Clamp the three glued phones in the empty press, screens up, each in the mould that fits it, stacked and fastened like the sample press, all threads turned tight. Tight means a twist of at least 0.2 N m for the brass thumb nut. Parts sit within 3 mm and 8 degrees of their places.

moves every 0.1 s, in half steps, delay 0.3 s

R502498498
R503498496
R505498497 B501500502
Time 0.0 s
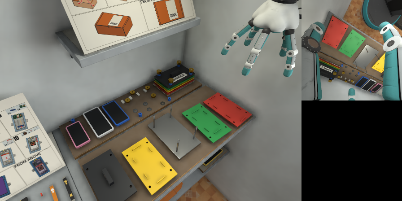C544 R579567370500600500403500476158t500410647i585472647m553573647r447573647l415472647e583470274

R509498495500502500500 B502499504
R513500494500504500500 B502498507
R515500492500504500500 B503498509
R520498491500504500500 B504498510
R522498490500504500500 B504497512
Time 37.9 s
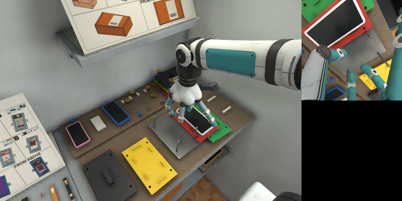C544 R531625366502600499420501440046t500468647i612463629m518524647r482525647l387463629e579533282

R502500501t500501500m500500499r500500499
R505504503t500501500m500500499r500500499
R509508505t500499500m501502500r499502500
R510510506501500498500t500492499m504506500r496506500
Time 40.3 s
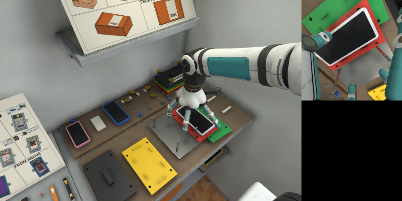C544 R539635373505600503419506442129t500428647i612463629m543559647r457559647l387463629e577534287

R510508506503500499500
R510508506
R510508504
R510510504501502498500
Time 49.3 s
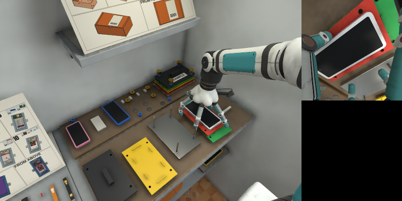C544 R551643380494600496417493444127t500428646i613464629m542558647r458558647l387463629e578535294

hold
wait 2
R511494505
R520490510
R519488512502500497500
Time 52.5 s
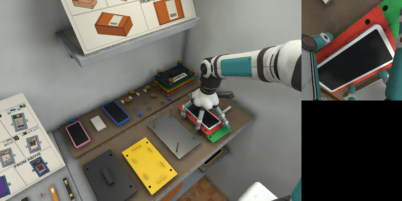C544 R555648383500600500417500445123t500431646i613464629m541556646r459557647l387463629e577536297

Ri494502505r507488500l506502505
Ri494502505m493487500l506502505
Ri494502504l506502504
Ri494502504r506487500l506502504
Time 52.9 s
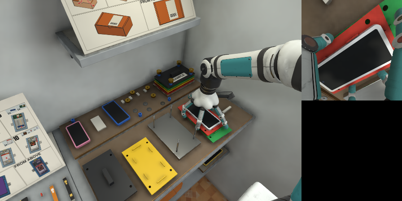C544 R555648383500600500417500445119t500432647i606466634m539555647r461555647l394466635e577536297

Ri493502504m493486500l507502504
Ri493502504m494486500
R503490499
R503484499i494502504l507502504
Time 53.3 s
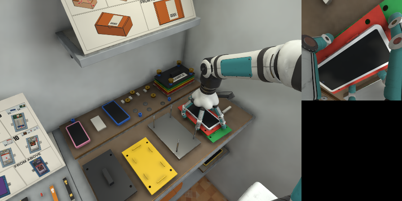C544 R555648383500600500417500445119t500432647i599468639m539555647r461555647l399467639e577536297

R500478500
R500478500
R500484500
R503492499
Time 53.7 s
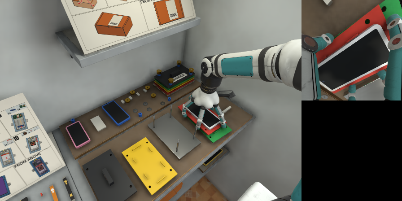C544 R555647383500600500417500445119t500432647i598468640m539555647r461555647l401468639e577536296

hold
Ri493502504m495486500r505486500
R501494498
R495478497500498500500
R488458497
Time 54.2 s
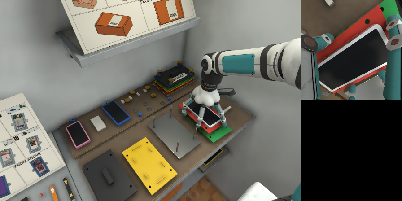C544 R555645383500600500417500445119t500432647i598468641m539555647r461555647l401468640e578535295

R478436494498498499500
R471422489
R466424483
R463436477499498502500
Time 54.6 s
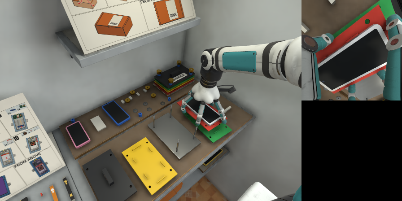C544 R553639383500600500417500444119t500432647i598468641m539555647r461555647l401468639e578535294

R467458477
R471476478i494502503m495485500r504486500
R467488473500498500500
R462494467
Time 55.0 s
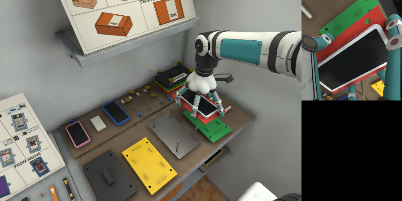C544 R545624379500600499418500443119t500432647i598468641m539555647r461555647l401468639e578534288

R463498468502498501500
R468502471
R463510468
R455516463500498500500
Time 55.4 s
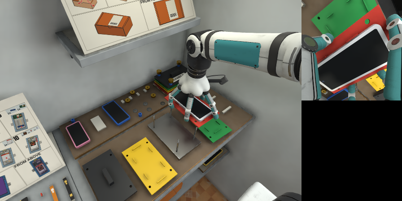C544 R537623373501600499418500442119t500432647i598468641m539555647r460555647l401468640e579534285

R460514466i493502504m496485500
R471512475
R476512478502500501500
R478512479
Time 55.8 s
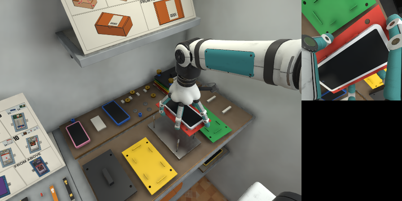C544 R528626366501600500419501441119t500432647i597468641m539554647r460555647l401468640e579533283

R487506487500498500500
hold
hold
hold
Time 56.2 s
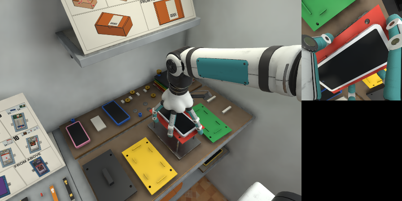C544 R523629361501600501419501441119t500432647i597468641m540554647r460555647l401468640e578533282

R504502498
R504510498m497484500r504486500
R503520499
R503526499
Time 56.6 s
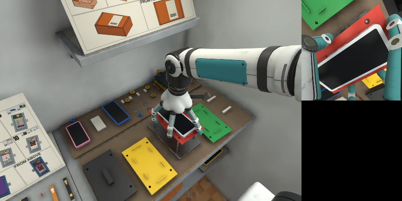C544 R522629361501600501420501440119t500432647i597468641m540554647r460555647l401468639e578533282

R503538499
R503548499
R503552499
R503550499
